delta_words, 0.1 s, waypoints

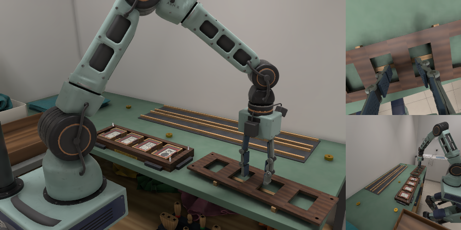R 219 464 768, 0 100 0, 73 0 -69, 56. Base. Camera 512, -1 35 94, 100 3 0

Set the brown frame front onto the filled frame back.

R left 1 down 8 tipaway 1 B500500500
